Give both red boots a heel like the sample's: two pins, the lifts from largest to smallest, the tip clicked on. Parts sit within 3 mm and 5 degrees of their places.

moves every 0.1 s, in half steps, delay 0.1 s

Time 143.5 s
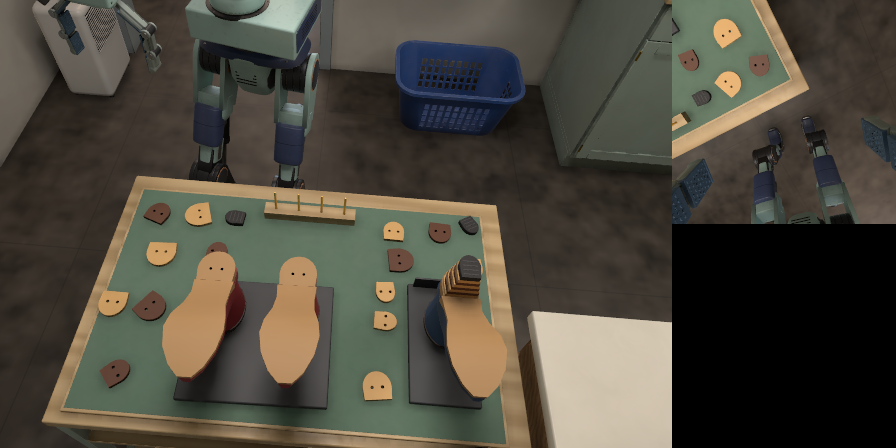C555 R411647438500600500404500528138e444547515

hold
B505499506
B516496521
B530493538
B540491551
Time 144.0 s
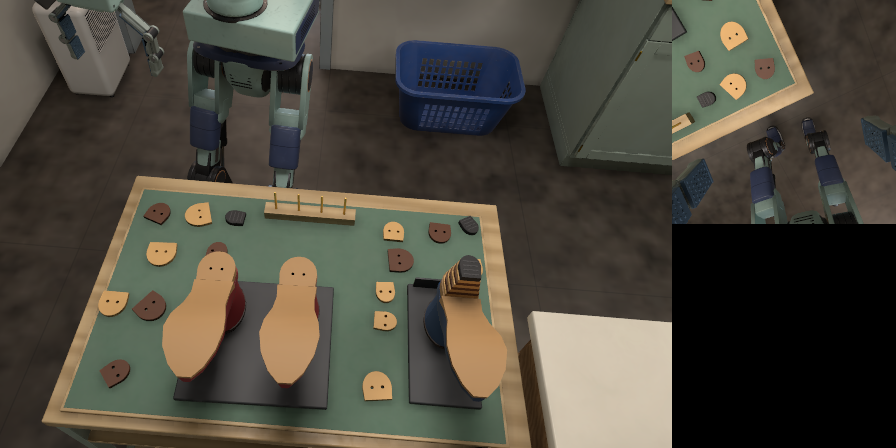C555 R414646430500600499402500522138e442547509

B543490554
B540491551
B529493538
B514497519
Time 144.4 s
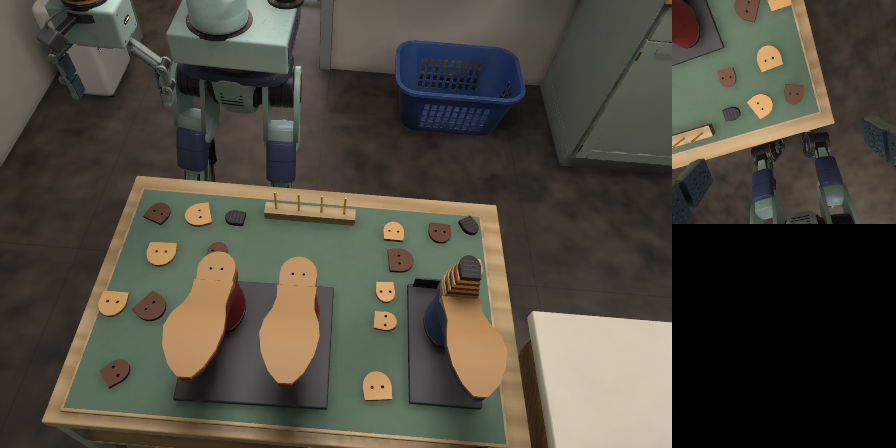C555 R422647411500600500400500508138e438547494

hold
hold
hold
hold
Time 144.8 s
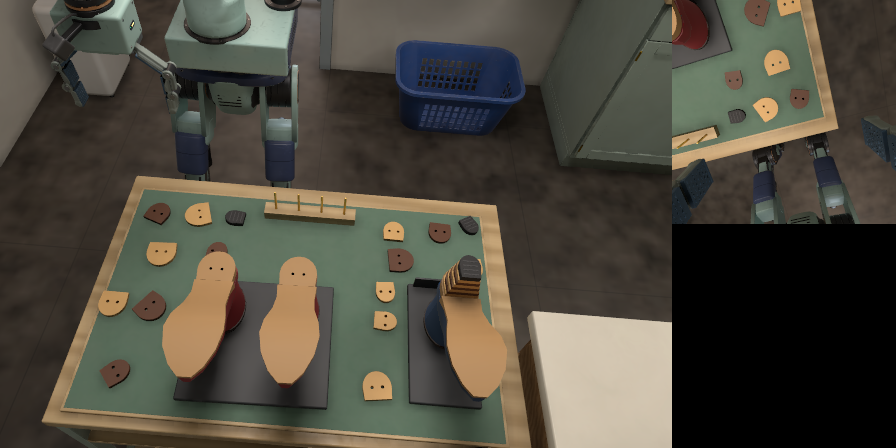C555 R423647409500600500400500507138e438547491

hold
R505500501500496500500
R513502502500490500500
R528512504500478500500
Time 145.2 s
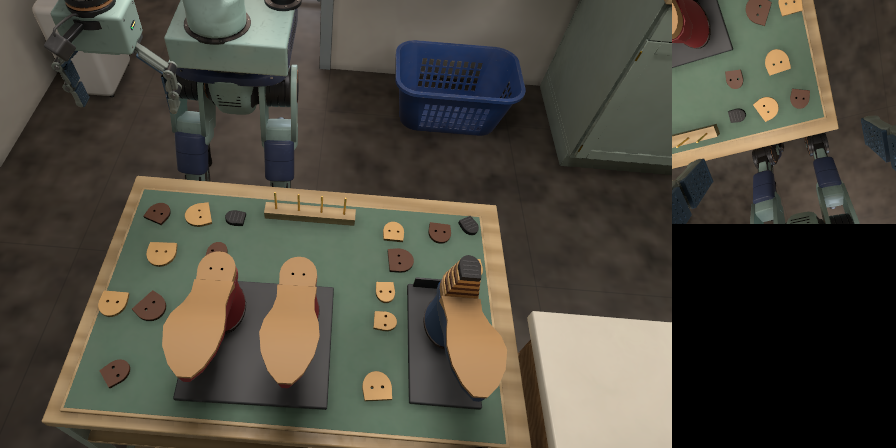C555 R424647409500600500400500505138e438547491

R544526507500464500460
R564546510500450500460
R579558511500438500460
R586566512500432500460
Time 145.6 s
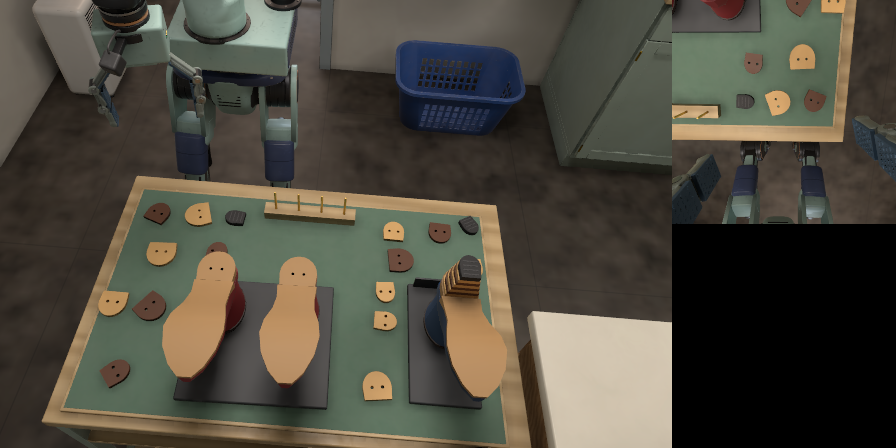C555 R438656411500600500406500467114e440547490

R590572514500428500460
R588574515500428500460
R588574515499430498460
R586574512499432498466
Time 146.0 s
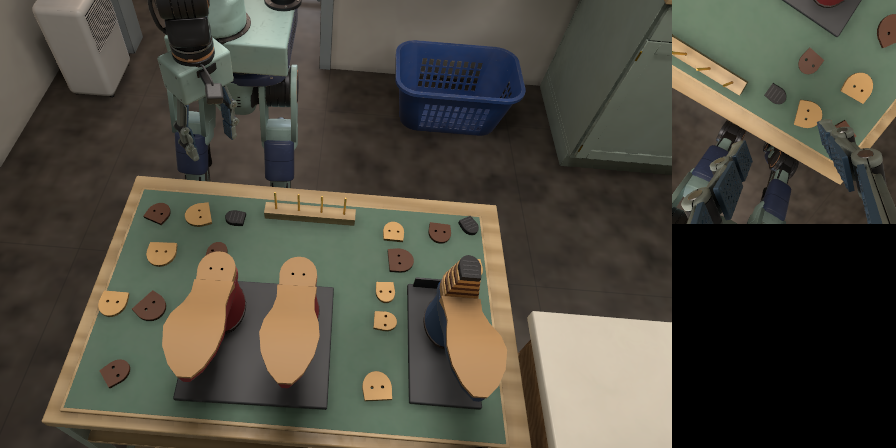C555 R458672414500600500437500422056e441549482

R586578512499432498500
R579576511499438498500
R570572512500444500500
R555564509500456500500
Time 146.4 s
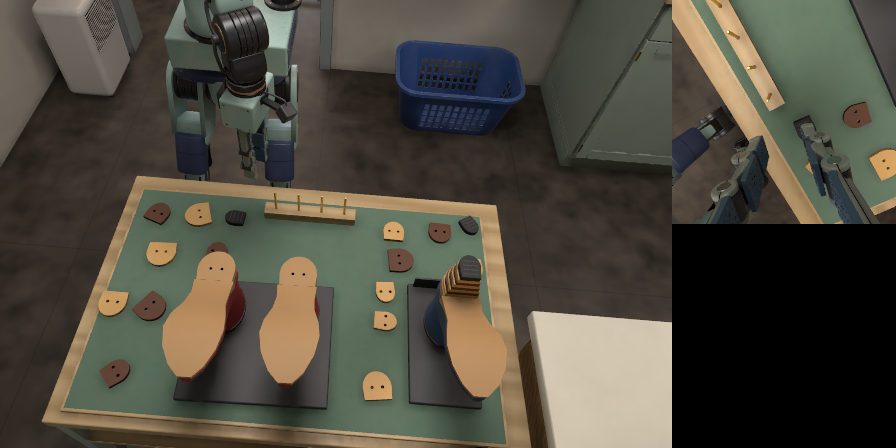C555 R475689417499600500481500402036e444555468

R538552505499472498500
R520534502499486498500
R507522500499494498500
R502510499
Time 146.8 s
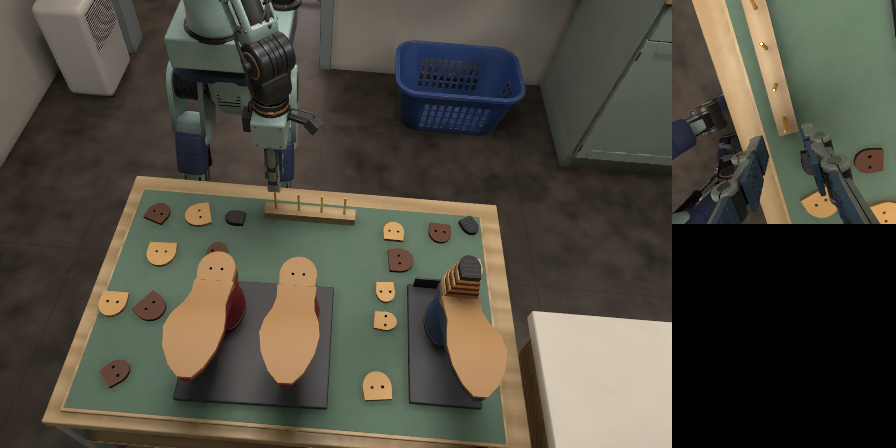C555 R481698417500600500495500400036e447559461

R498502501
R498498501500500500500
hold
R500502500500500500486
R497514499
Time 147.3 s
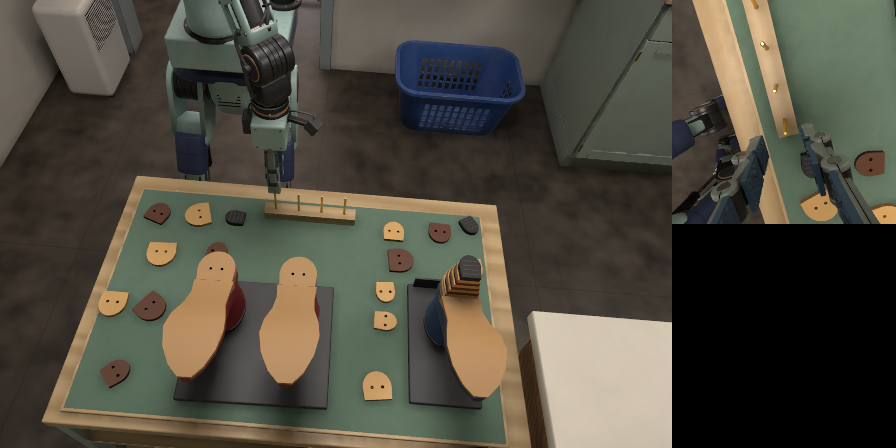C555 R481698418500600500495500400036e447559460

R495530499
R495540499
R497544499
R498536501
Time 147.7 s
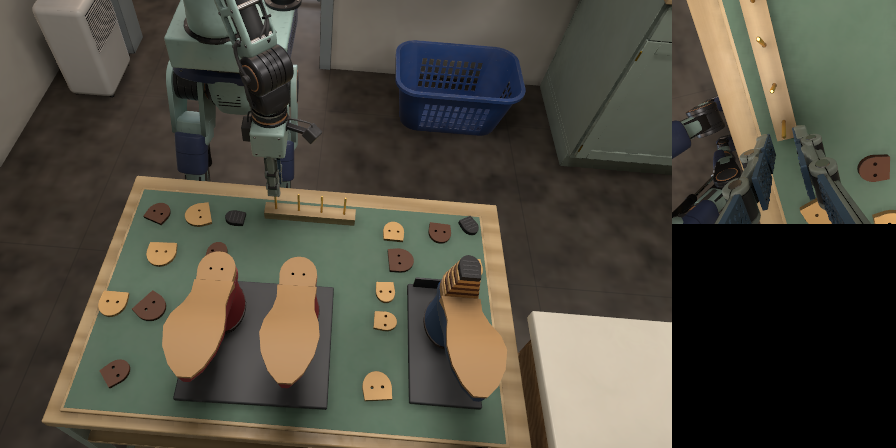C555 R480704417500600500495500400022e448562457

R500528500500500500500
R500518500
R500508500
R500502500
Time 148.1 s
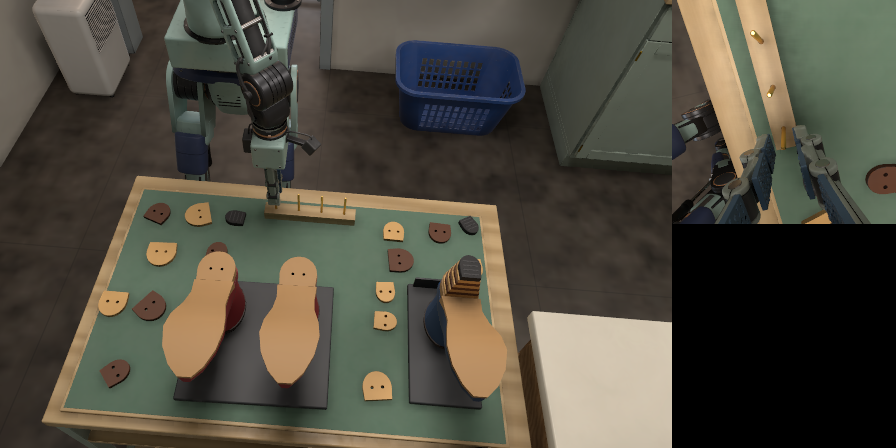C555 R480711417500600500495500400022e450565452

hold
R500500500500500500478
hold
hold
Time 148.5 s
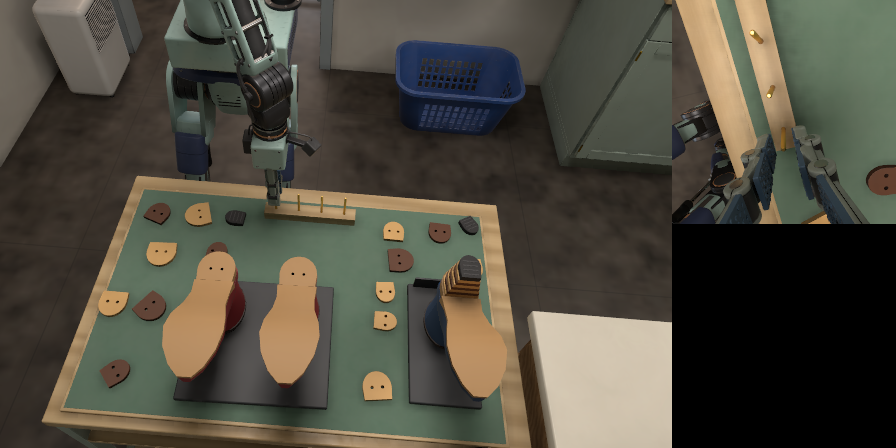C555 R480711417500600500495500400011e450565452

hold
hold
hold
hold
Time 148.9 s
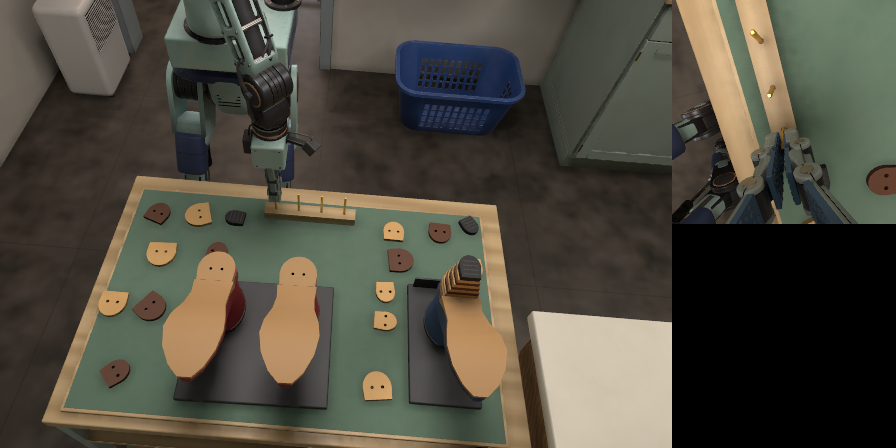C555 R480711417500600500495500400003e450565452

hold
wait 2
R500494500
R500484500
R499464498
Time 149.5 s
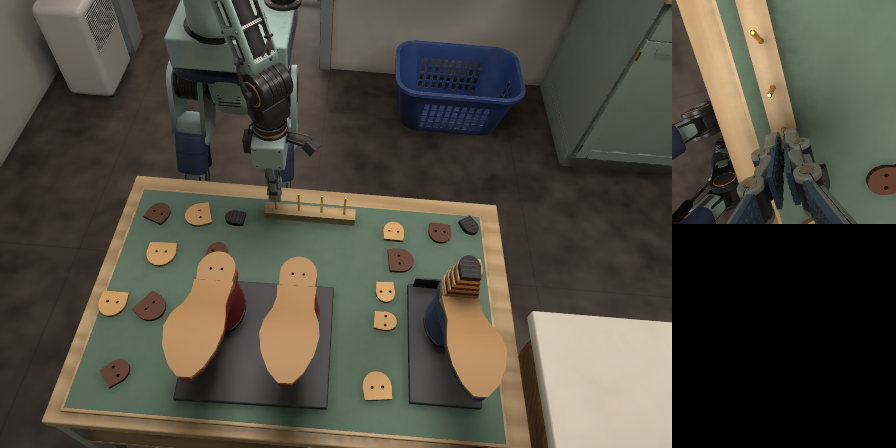C555 R480710417500600500495500400003e450565452

R502444492
R510430471
R518424448
R524420423
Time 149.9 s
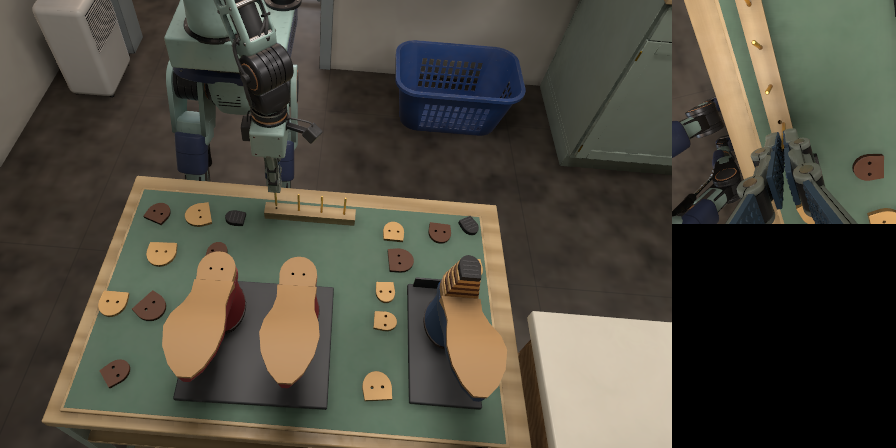C555 R481697413500600500495500400003e446560459

R528422414
R530424405
R530430403
R532434402
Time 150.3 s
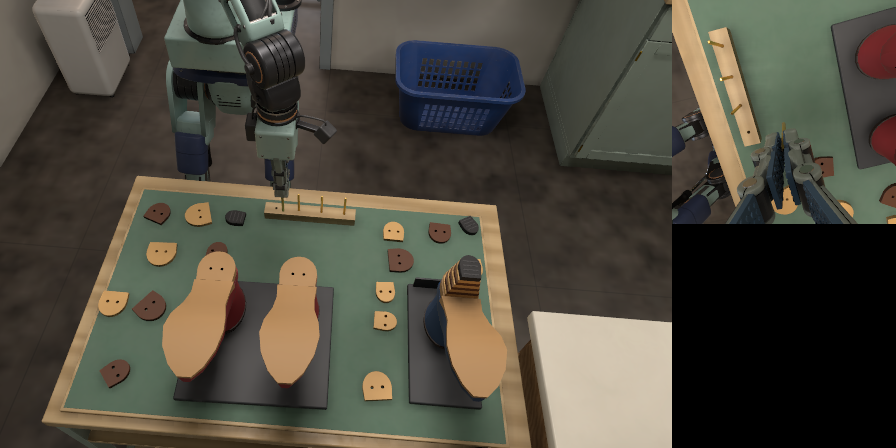C555 R487679393500600500495500400003e447563454

R533438399
R532446397
R531460400
R526482415
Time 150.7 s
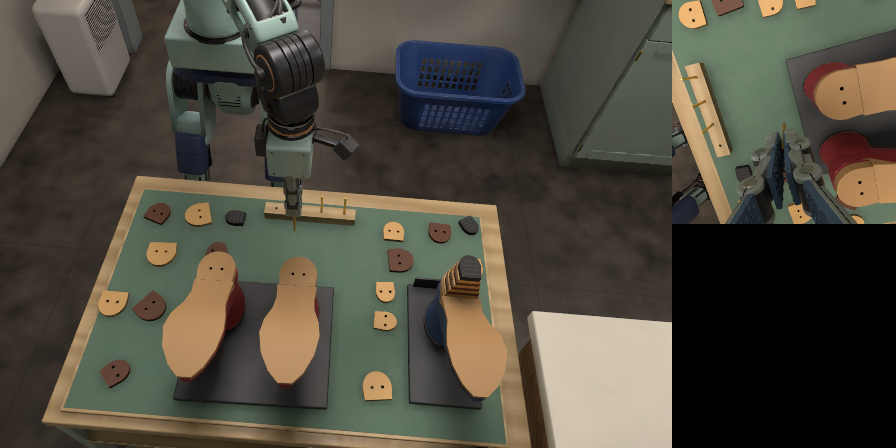C555 R494666372500600501496501400003e452574442

R522498431
R514510457
R507512477
R502508492
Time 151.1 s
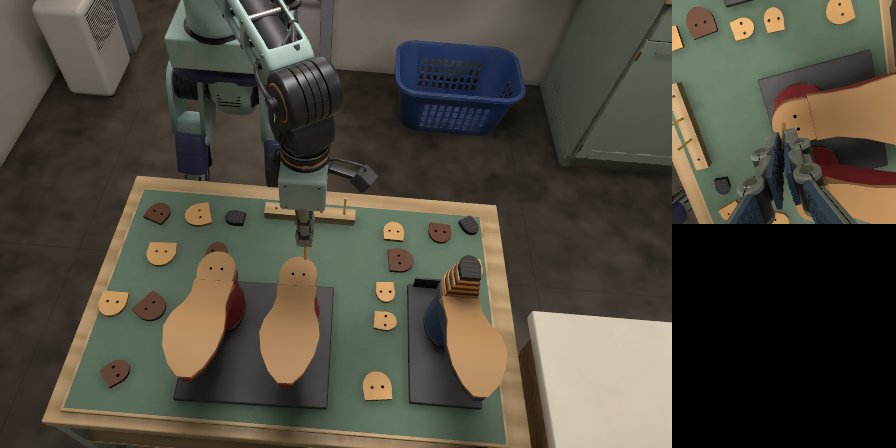C555 R498666359500600501495501400003e457584435

hold
hold
hold
R497504495
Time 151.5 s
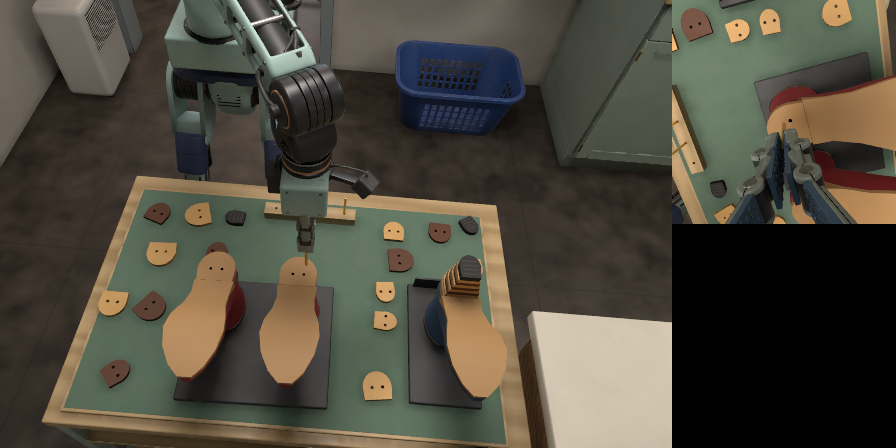C555 R498667358500600500496500400003e457584435

R497508490
R497512490
R496514493
R498514497
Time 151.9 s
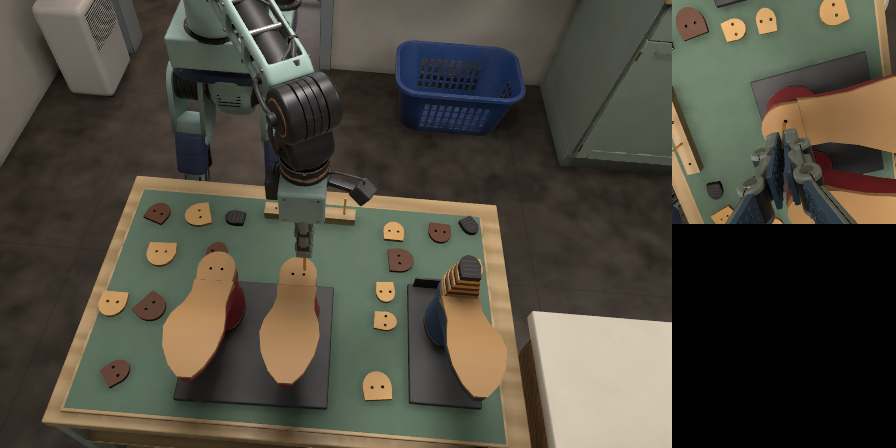C555 R497669356500600500496500400003e457586434

R499514498
R500512500
R500512500
R500512500
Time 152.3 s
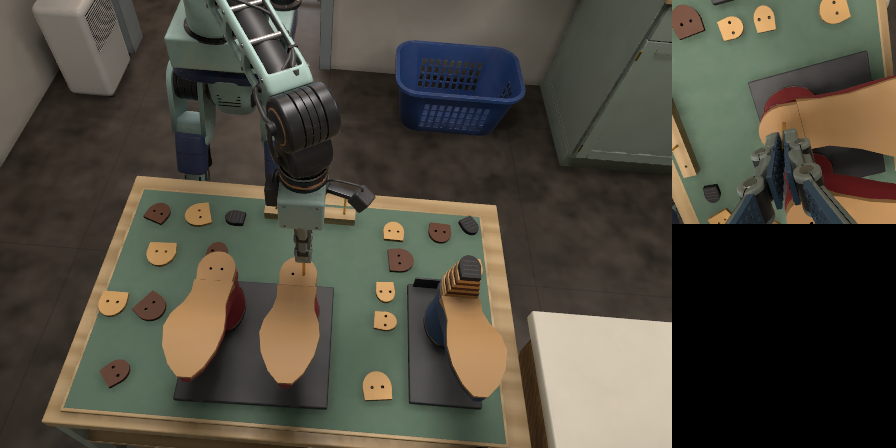C555 R497672356500600500496500400003e457587433

R500510500
R500506500
hold
hold
